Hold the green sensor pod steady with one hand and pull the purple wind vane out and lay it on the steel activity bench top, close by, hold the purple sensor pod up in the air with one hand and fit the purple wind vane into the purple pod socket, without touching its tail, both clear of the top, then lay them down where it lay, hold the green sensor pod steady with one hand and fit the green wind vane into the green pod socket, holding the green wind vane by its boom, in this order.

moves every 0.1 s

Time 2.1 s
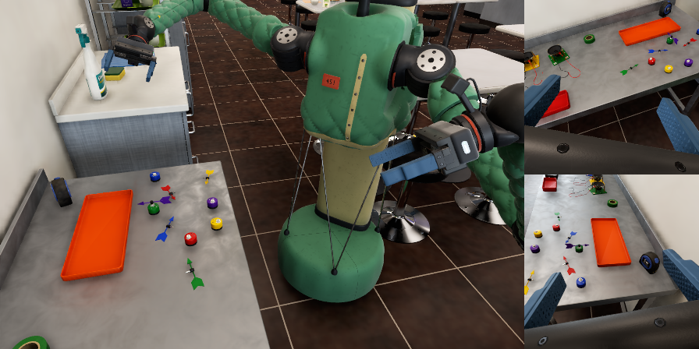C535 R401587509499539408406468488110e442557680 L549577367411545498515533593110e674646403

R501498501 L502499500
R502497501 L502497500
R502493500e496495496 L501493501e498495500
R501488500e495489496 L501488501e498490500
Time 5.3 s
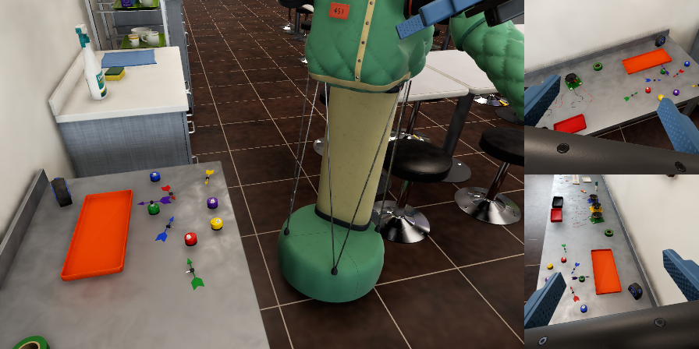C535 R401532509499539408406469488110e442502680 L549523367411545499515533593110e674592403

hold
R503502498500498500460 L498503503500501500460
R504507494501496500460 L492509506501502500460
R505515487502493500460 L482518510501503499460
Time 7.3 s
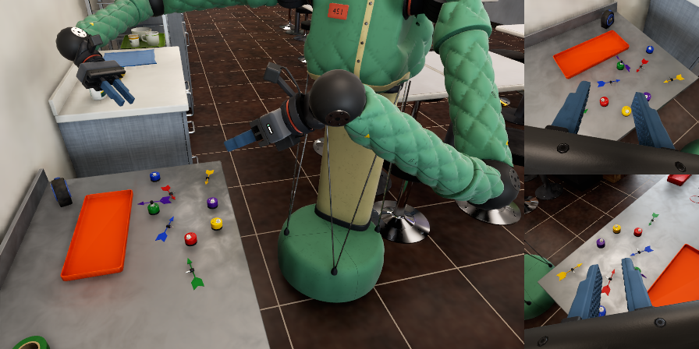C535 R414593465570556455456483412024e401550617 L488584398423555534549517585048e636617413

R508531476504485500500 L469532518502505498500
R508531477504485500500 L469531518502505498500
R509532477504485501500 L469532518502505498500
R508531477504485501500 L469532518502505498500
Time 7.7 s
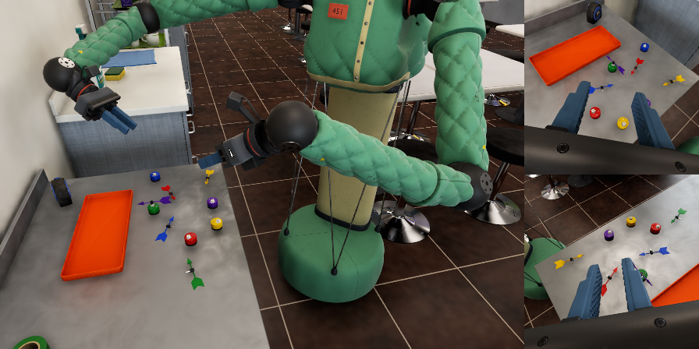C535 R417607455578557475477488403024e399560595 L474599406428556541556512582048e624621417

R508531477504485500500 L469532518502505498500
R507532477504485500500 L468532517502505498500
R507532477504485501500e508519438 L468532518502505498500
R507531478504485501500 L469531518502505498500
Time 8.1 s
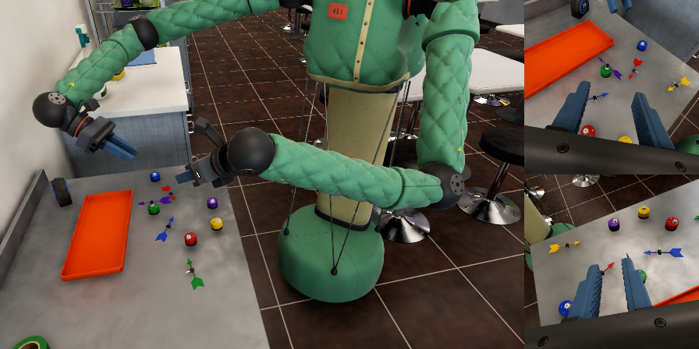C535 R419622444582558497500494400024e401569572 L459614414434557549563507577048e612624422

R507530478504485500500 L469531518502505498500
R507529479503486500500 L469531517502505498500
R505525482503488501500 L469531517502505498500
R504517488502492501500 L470529517501505498500
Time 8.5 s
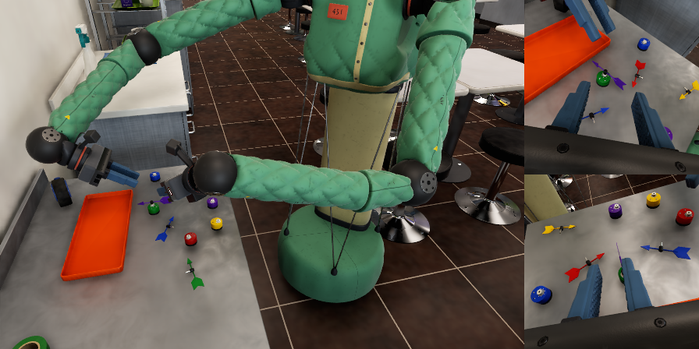C535 R421635436581557516520499402024e406575551 L445628421440557556570502572048e598625427

R504510492501495501500 L472527517501505498500
R502504497 L480519512501503499500
R502499500500499500500 L489511507
L496505503500501500500
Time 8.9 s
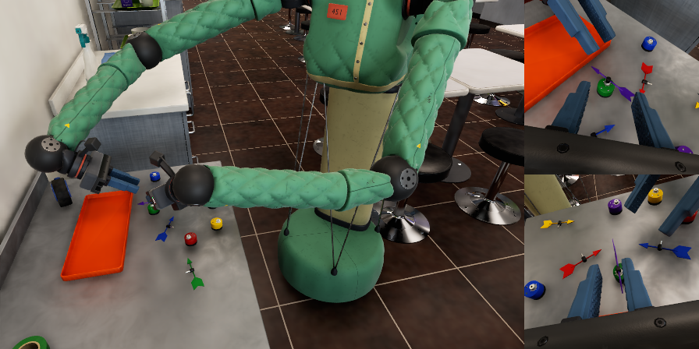C535 R421637434580557519523500403024e408577545 L437636425443557559573500569048e588625431

R502498500
hold
hold
hold
hold
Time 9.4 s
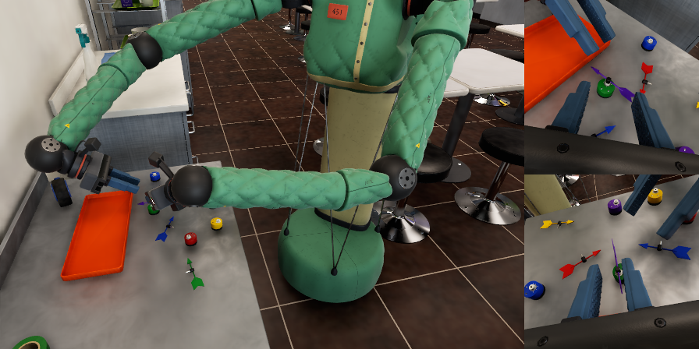C535 R421637434580557518523500403024e408577545 L437637426444557560573500568048e587625431

R502498501 L502497500
R503497501 L503496501
hold
hold
hold
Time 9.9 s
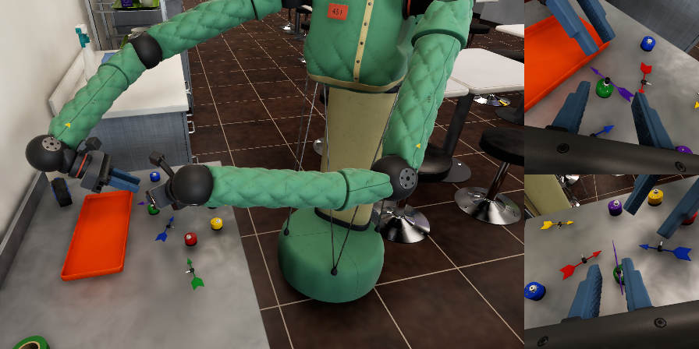C535 R422636434580557518523500403024e408577545 L437636426444557560573500568048e588625431

R503501501500500501494
R505506501
R508513501
R511517501
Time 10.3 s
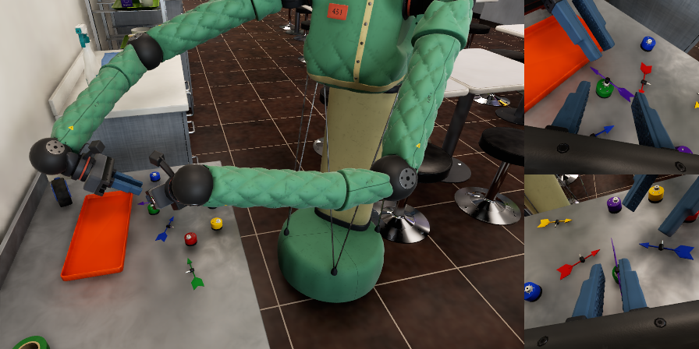C535 R423640434580558518523500403018e408578545 L437636426444557560573500568048e588625431

R512519502
R512518502
R510513502
R508508502
